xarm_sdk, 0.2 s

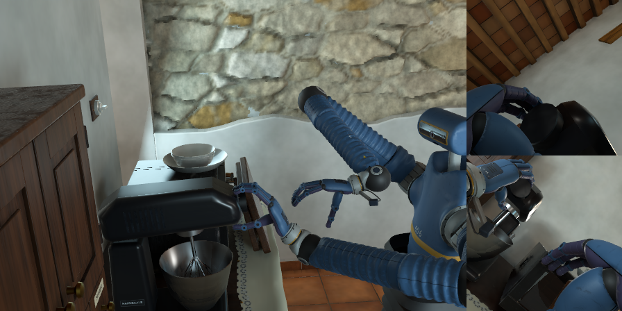R 493 105 223, 63 2 -77, 77 0 63, 116, tips 15 -27 139, 23 110 143, 6 111 142, -11 111 138. L 735 279 334, 98 -20 7, 7 0 -100, 100, tips 15 17 141, 23 -98 142, 7 -99 142, -10 -100 137. Camera 751 1603 932, -1 -95 -32, -100 3 -5
right.set_servo_cartesian([492.9, 105.3, 222.6, 140.7, -0.9, 90.6])
right.set_gripper_position(850)
right.move_thumb(15.3, -26.9, 138.7)
right.move_index(23.2, 110.5, 142.6)
right.move_middle(5.9, 110.8, 142.3)
right.move_ring(-10.7, 111.5, 137.5)
left.set_servo_cartesian([734.7, 278.7, 334.1, -86.0, 0.8, -101.3])
left.set_gripper_position(734)
left.move_thumb(15.0, 16.8, 141.4)
left.move_index(22.6, -97.7, 142.4)
left.move_middle(6.6, -99.4, 142.0)
left.move_ring(-10.4, -100.4, 137.4)

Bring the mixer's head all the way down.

right.set_servo_cartesian([493.0, 105.5, 222.1, 140.7, -0.8, 90.6])
right.move_thumb(15.4, -27.4, 138.9)
right.move_index(23.1, 110.1, 142.6)
right.move_middle(5.8, 110.5, 142.2)
right.move_ring(-10.7, 111.2, 137.4)
left.set_servo_cartesian([734.6, 278.7, 326.3, -85.5, 1.0, -101.3])
left.set_gripper_position(728)
left.move_thumb(14.8, 17.5, 141.4)
left.move_index(23.1, -96.7, 142.5)
left.move_middle(6.9, -98.8, 142.1)
left.move_ring(-10.5, -100.8, 137.4)
